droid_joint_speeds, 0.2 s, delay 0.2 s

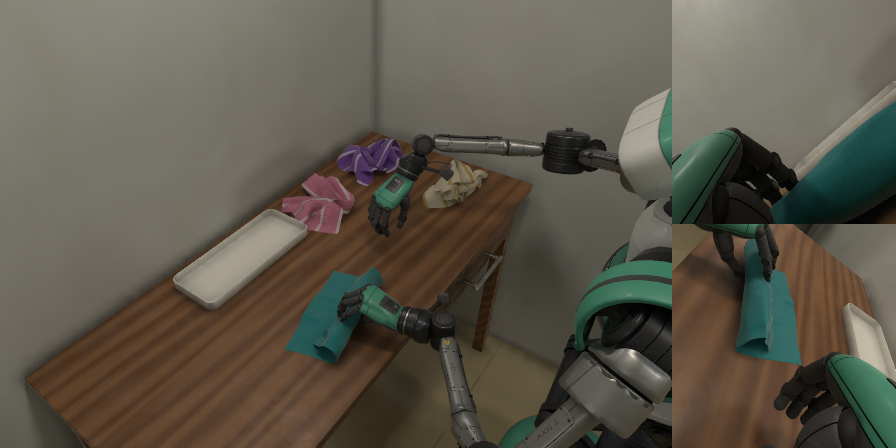R joints 79 32 -69 65 96 -66 -47, 621 -112 863, 0 -1 -100, 31 95 -1, 32, tips 15 23 124, 21 70 125, 4 71 125, -12 71 122, -27 72 109. L joints 33 42 -60 108 -47 -61 88, 581 154 830, 75 15 -65, -66 2 -75, 27, tips 18 -14 126, 25 -58 127, 3 -55 128, -13 -53 123, -28 -49 110. Torso joints 221. Base. Camera 132 814 1708, 46 -64 -62, -83 -56 -4

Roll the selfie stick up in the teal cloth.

[0.00, 0.00, 0.00, 0.00, 0.00, 0.00, 0.00, 0.66, 0.000, 0.000, 0.000, 0.000, 0.000, 0.000, 0.000, 0.000, 0.000, 0.000, 0.000, 0.000, 0.000, 0.000, 0.000, -0.01, -0.02, -0.01, -0.04, -0.04, 0.02, 0.04, 0.87, 0.000, 0.000, 0.000, 0.000, 0.000, 0.000, 0.000, 0.000, 0.000, 0.000, 0.000, 0.000, 0.000, 0.000, 0.000, 0.000, 0.000, 0.000, 0.00]
